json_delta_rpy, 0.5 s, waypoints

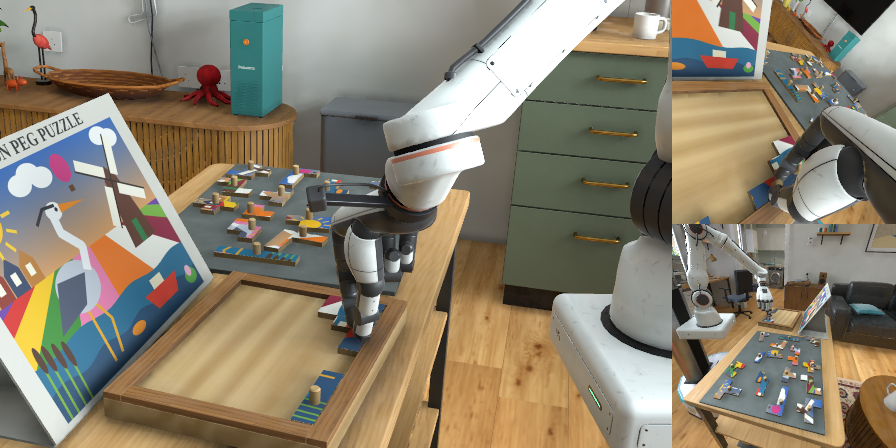R 476 66 816, 0 0 -100, 25 -97 0, 0, tips 21 51 177, 23 80 179, 9 62 96, -14 58 85, -31 58 77. Base. Camera 555 983 1301, -5 -93 -37, -100 4 3

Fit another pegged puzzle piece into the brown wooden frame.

{"arm": {"position": {"x": -0.2, "y": -0.2, "z": -0.5}, "grip": 0.04, "thumb": {"thumb_x": -0.2, "thumb_y": -3.5, "thumb_z": 0.2}, "index": {"index_x": -0.9, "index_y": 4.2, "index_z": 0.0}, "middle": {"middle_x": 0.1, "middle_y": 0.1, "middle_z": 2.5}, "ring": {"ring_x": -0.1, "ring_y": 0.1, "ring_z": 1.4}, "little": {"little_x": 0.2, "little_y": -0.5, "little_z": 1.0}}}
